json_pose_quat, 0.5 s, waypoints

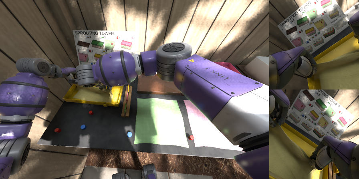R 542 81 66, 0 0 -100, 95 -31 0, 2, tips 15 30 124, 21 45 124, 5 48 125, -12 47 122. L 614 248 77, 0 0 -100, -95 30 0, 2, tips 15 -43 121, 21 -58 124, 4 -61 124, -13 -57 122. Base. Camera 168 -16 483, 61 -13 -78, -21 -98 0
{"right": {"position": [0.542, 0.081, 0.066], "rotation": [0.001, -0.810, -0.586, 0.000], "gripper": 0.002, "thumb": [0.015, 0.030, 0.124], "index": [0.021, 0.045, 0.124], "middle": [0.005, 0.048, 0.125], "ring": [-0.012, 0.047, 0.122]}, "left": {"position": [0.614, 0.248, 0.077], "rotation": [0.001, -0.590, 0.807, 0.001], "gripper": 0.002, "thumb": [0.015, -0.043, 0.121], "index": [0.021, -0.058, 0.124], "middle": [0.004, -0.061, 0.124], "ring": [-0.013, -0.057, 0.122]}, "base": [0.000, 0.000, 0.000]}

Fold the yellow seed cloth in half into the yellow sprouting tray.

{"right": {"position": [0.528, 0.085, 0.081], "rotation": [0.001, -0.808, -0.590, 0.000], "gripper": 0.000, "thumb": [0.016, 0.039, 0.122], "index": [0.020, 0.040, 0.122], "middle": [0.005, 0.045, 0.124]}, "left": {"position": [0.594, 0.254, 0.082], "rotation": [0.000, -0.587, 0.810, 0.001], "gripper": 0.000, "thumb": [0.016, -0.044, 0.121], "index": [0.021, -0.057, 0.124]}}
